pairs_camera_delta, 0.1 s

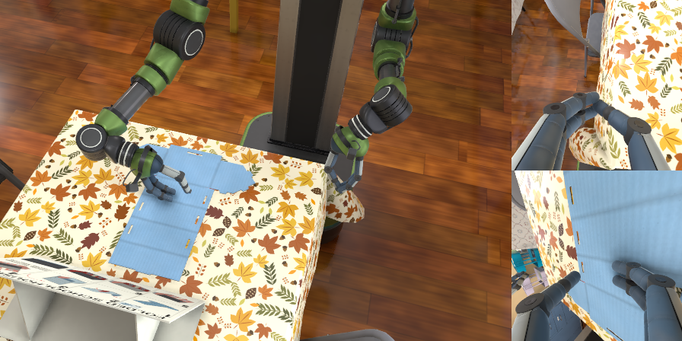R -200 53 1302, 60 60 53, -76 22 61, 45, tips 0 -32 146, 12 30 146, -12 30 146. L 211 37 1283, -15 90 40, -97 -22 13, 0, tips 0 3 144, 12 -5 146, -12 -5 146. Base. Camera 1113, 3 -60 -80

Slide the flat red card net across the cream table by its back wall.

R: position x=+45 y=+11 z=-3 rotation rx=+0.1 ry=+0.3 rz=-0.2 grip=+4 thumb thumb_x=+0 thumb_y=+0 thumb_z=-1 index index_x=+0 index_y=+5 index_z=+1 middle middle_x=+0 middle_y=+5 middle_z=+1 | L: position x=+0 y=+0 z=+0 rotation rx=+0.0 ry=+0.0 rz=+0.0 thumb thumb_x=+0 thumb_y=+0 thumb_z=+0 index index_x=+0 index_y=+1 index_z=+0 middle middle_x=+0 middle_y=+1 middle_z=+0 | base forward=+0 left=+0 turn_left=+0.0
